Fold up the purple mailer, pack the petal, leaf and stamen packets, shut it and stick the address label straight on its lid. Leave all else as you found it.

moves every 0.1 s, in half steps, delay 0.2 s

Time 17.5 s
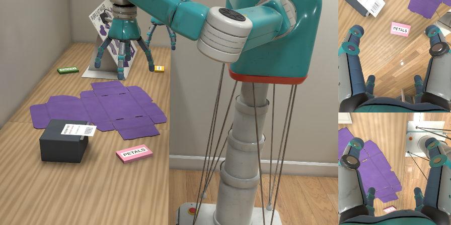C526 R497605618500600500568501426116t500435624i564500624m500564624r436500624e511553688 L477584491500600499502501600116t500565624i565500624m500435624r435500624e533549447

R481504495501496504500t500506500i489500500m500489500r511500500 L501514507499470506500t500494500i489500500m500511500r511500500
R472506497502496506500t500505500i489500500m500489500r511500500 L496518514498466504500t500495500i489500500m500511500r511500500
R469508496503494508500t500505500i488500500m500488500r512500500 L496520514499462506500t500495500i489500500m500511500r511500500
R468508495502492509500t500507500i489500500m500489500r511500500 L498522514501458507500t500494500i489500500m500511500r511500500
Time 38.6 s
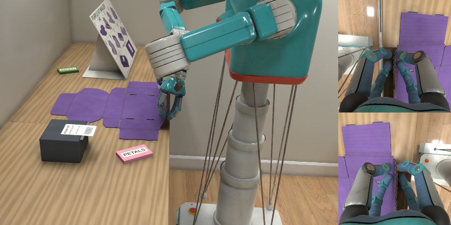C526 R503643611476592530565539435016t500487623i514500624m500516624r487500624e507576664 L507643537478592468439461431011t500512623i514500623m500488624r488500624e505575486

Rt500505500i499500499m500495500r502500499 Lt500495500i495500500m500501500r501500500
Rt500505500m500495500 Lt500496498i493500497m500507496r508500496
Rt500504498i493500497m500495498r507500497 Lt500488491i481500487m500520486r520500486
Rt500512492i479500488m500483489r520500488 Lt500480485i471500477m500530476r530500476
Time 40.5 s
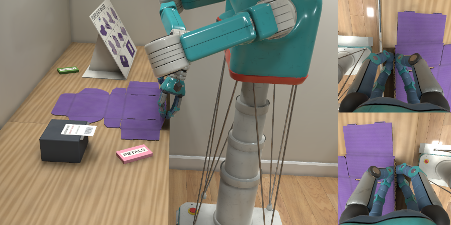C526 R502643611475592530572539442001t500494622i508500622m500508622r493500623e506573664 L506643537476592468432461438000t500506622i508500622m500493622r492500623e504573486

R472490487512420483500 L471492512489580483500e488452507
R472492484510418484500 L471494515489582483500
R477496480509418485500 L474494518493584485500
R480498478506420485500 L478496520494582487500
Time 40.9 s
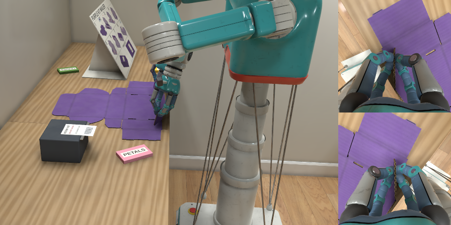C526 R495642609470592523594533492001t500494622i508500622m500508622r493500623e504564663 L499641539471592475406467487000t500506622i508500622m500493622r492500623e501564487

R484496477505418491500 L483496524497582492500
R491496476503418498500 L490496526496582498500e496466498
R499498476502416499500 L497496525497584500500i473500479m499529476e498470501
R501498476502418499500 L501496524497582500500m499529476e500472500
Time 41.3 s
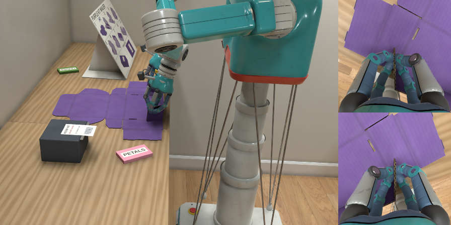C526 R491642603467594509583525550001t500494622i508500622m500508622r493500623e504559664 L495641544468594490414475545000t500507622i508500622m500493622r492500623e501557487

R506498475502418499500 L503496523497582500500m499529476e500470497
R510498477503418500500 L506498523497584500500m499529476e500470497
R512500480504418499500e499470498 L512500521498582501500m498529476e500472500
R516502482503416498500e499466496 L516500520498582501500m498529476
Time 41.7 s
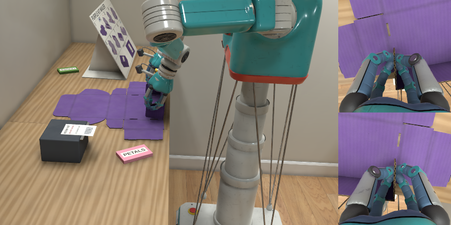C526 R491641597467594489539524589001t500493622i508500622m500508622r493500623e504554665 L495641551467594508457477587000t500507622i508500622m500493622r492500623e500550487

R520504484503416500500i471499477r531499473e498468491 L516502518497582500500t499480485m498528476
R519508485501418502500e500472484 L517506515496580498500t499480485i473500480m498528477r531500473
R515510490501432502500i471499478m500475479r532499471 L513508510497566500500t499479485m498527478r532500472
R508512494501452502500t500522484i471499479r533499470 L507508505498546501500t499479485i474500481m498527478r532500471
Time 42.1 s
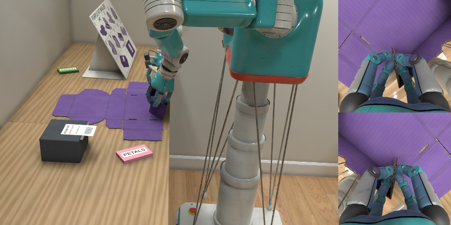C526 R495641593479595475482521596001t500492623i508500622m500507621r492500625e503545662 L499641556477594524514479597001t500508622i509500621m500494622r492500624e500542490

R499510498500488503500i471499479m499476481r533499469 L496508498501510502500t499478484m498526478r533500469
R488510504497522502500i472499479r534499467 L487506493501476502500t499478484m498526479
R482508509497550502500i470500477m500475479r533500470 L480506488501448502500t499478484i474500482m498526479r534500468
R477508513500570503500e500542513 L476506483503430500500t499478484m498526479e503542478
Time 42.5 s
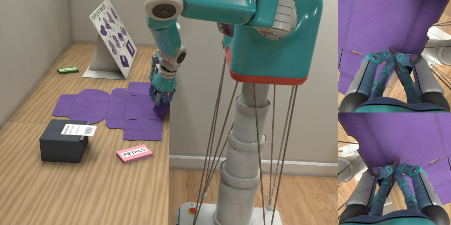C526 R497641592484595472464521591001t500491623i508500622m500506621r491500626e503544662 L501640557483595527531479593001t500509623i509500621m500494622r491500625e500541490

R480506516497578502500e501540504 L478504479503422500500t499479484m498526479e499540486
R485504520497582502500e501538504 L484502477503418500500t499479485m497527479e501542489
R490502523497582502500e501540504 L490500475503418500500t499479485m497527478r532501470e504540492
R491500525498578504500i470500475r531500473e500532500 L493498475504422502500t499480485i475501481m497527478e503532498
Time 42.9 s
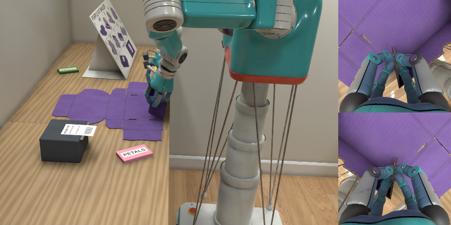C526 R493641595473594482513522597001t500493623i508500622m500507621r492500624e503551664 L496641553471594516482478596001t500507622i508500622m500493622r492500623e501549487

R495498519498562504500 L497496480502438503500t499480485i475501481m497527478
R498498514498544501500 L499496486503456500500t499480485i475501481m497527478r532501471
R499498508498526501500 L499498493502476499500t499480486i475501481m497527478r532501471
L500498497500492500500t499480486i475501481m497528478r532501471
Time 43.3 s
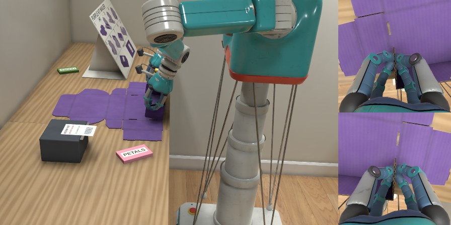C526 R491641600466594497559524577000t500493622i508500622m500507621r492500624e504556664 L494641548466594501437476574000t500507622i508500622m500493622r492500623e501554486

Rt500520485m500473478r531501474 Lt499480486m497528478r532501471
Lt499480486m497528478r532501471
Lt499480486i475501482m497528478r532501471
Rr530501475 Lt499480486i475501482m497528478r532501471
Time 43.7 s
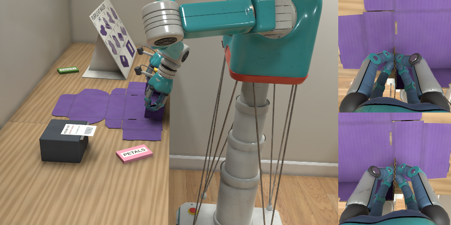C526 R491641600466594499564524572000t500493622i508500622m500507621r492500624e504557664 L494641547466594499432476569000t500507622i508500622m500493622r492500623e501555486

R501486494506500501500i470501474r530501475 L501500494506500501500t499480486i475501482m497528478
R502460483513502500500 L500504484513502500500t499480485i475501481m497528477r532501470
R502430463521502501500 L499508473523502500500t499480485m497528477r532501470
R502408445530502502500i470501474r530501476 L500510464530502499500t499480486i475501482m497527478
R502398428534502501500i470501474m500473477r530501476 L500512462533504500500t499481486i475501482m497528478r532501471
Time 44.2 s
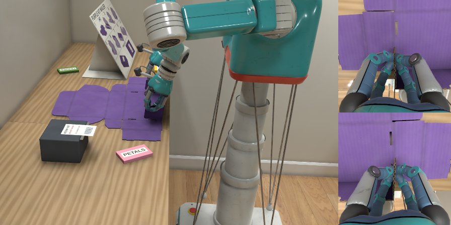C526 R491634597466594508565517574001t500493622i507500622m500507621r492500624e503552657 L494641545465594508432469567000t500506622i508500622m500493622r492500623e504555478

R502400415534502501500i470501474r530501476 L500514462534504501500t499481486i475501482m497528478r532501471
R503416416530502502500i470501474r530502476 L502516468530502499500t499481486i475501481m497528477r532501471e552510434
R504440434520502502500i470502474r530502476 L504516476522502498500t499482487i474501481m497529477r533501471e536508459
R500466462508500501500i470502474r530502476 L503512488510502500500t499482487i474501480m497529476e520508480
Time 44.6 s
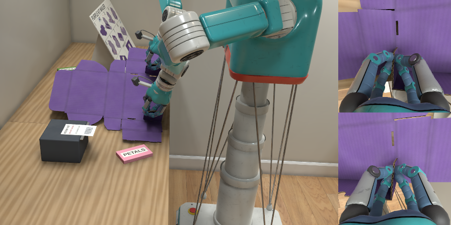C526 R491614582466588533566498575002t500492623i507500622m500507621r492500624e505541632 L493642538466588532433453558000t500506621i509500622m500492623r491500622e516556461

R500490490498500501500i470502474r530502476 L503510498t499482487m497529476
R500522526486500501500i470502474r530502476 L502504509486500501500t499483487m496529476
R499562564468500502500i470502474r530502476 L502498522469500499500t499483487m496529476
R500592584457500501500i470502474r530502476 L502494532459500499500t499483487m496529476
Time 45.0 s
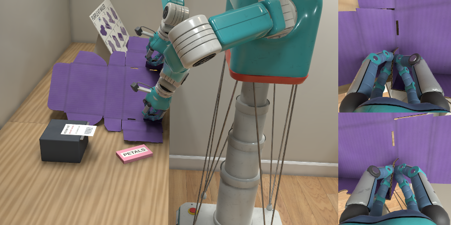C526 R492613580466587535567496574002t500491623i507500622m500507621r492500624e506540629 L493643538466587535434451556000t500505621i509500623m500492623r491500622e518557459

R503610582454500500500i470502473r530502476 L502494534454502500500t499482487m496529476e430488598
R505602565454500500500i470502473r529502477 L501476537454500500500t499482487i475500481m496528476e432472612
R506586553453500499500i470502473r529502478 L502444544453500501500t499482487i476500482m496528477
R506556543455500497500i470502473r528502478 L501414553456500502500t499481487m496528477
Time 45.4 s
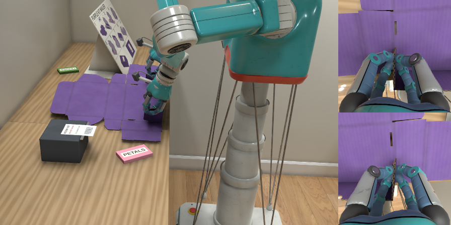C526 R491635596465594507567519572001t500493622i507500622m500507621r492500624e503552656 L493640543466594507433471569000t500506622i508500622m500493622r492500622e504553478

R506528533459500499500t500520486i470502473r528502478e527532599 L502402557460500501500t499481486m496528476
R504514528464500500500i470502473m500472477r528502478 L502400564464500500500t498480486m496528476
R504516525469500499500i469502473r528503479 L502406574469500499500t498480485m496529476
R504518522473500498500t500519487i469502472m500472476r528503479 L502422574474500500500t498480485i477500483m496529476
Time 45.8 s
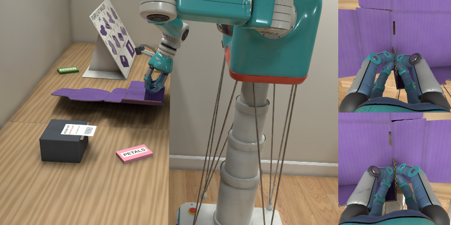C526 R491642603465591477566541562001t500494622i507500622m500508621r492500623e508560679 L493622554466591477434494575001t500508622i508500622m500493622r492500622e497540504

R505518516482500499500i469502472r528503480 L503444562483500501500t498479485m496529476
R505514506494500499500t500518487i468503471m500471475r528503479 L501470537t498479485m496529476
R504510499504500499500i468503471r528503480 L499490511t498479484m496529476
R503506495517500499500i468503471r528504480 L498520481517500502500t498478484i478500484m496529476r533500470
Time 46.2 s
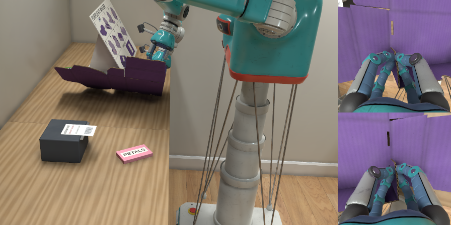C526 R491643606465586462566551554001t500494622i508500623m500508622r491500623e514564691 L494610565466586462434507575003t500509623i508500622m500492622r491500623e498534521

R505498493532500498500i468503470r528504480e465476436 L499554453531500501500t498478485m496529477
R504494489541498501500i468503470r528504480e458466421 L500582439541500501500t498479484m496529477
R503494488544498501500i468503470r528504480e461472408 L501600440544500501500t498479485m496529477
R503494490541500501500i468503471r527504481e468474411 L505598458541500501500t498479484m496529476
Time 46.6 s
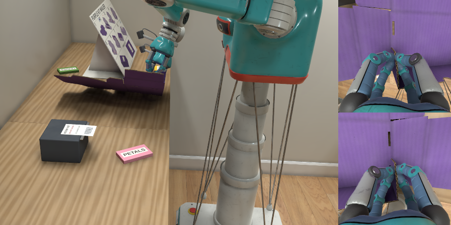C526 R492642605466591476566542562000t500494622i508500622m500508621r492500623e509560682 L493621557466591476434495575002t500508623i508500622m500492622r492500623e497540507

R502494493537500502500i469503471r527504481e477482422 L507586474536500500500t498480485m496529477
R502494496527500502500i469503471r527504481 L505564483524500499500t498480485m496529476
R500496497513500500500i469503471m500472475r527504481 L504528492t498480486m496529477
Ri469503471r526504481 L502504499503500500500t498481486m496529477
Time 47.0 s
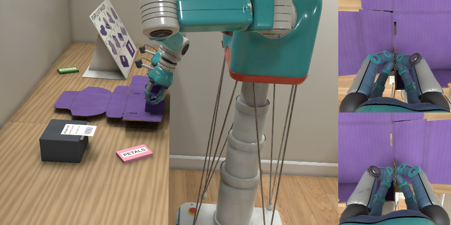C526 R492641604466594498566526570001t500493622i507500622m500507621r492500623e504556667 L494640551466594499434477571001t500507622i508500622m500493622r493500622e499554490

Ri469503471r526504481 Lt498481486m495529476
Ri468503471r526504481 Lt498481486m495529476
Rt500510494i482502487m500484489r514503492 Lt499490494i488500493m498516490r518500488
R501496502501502502500t500501500i499500500m500499500r501500500 L503496498t500500501i499500500m500501500r501500500
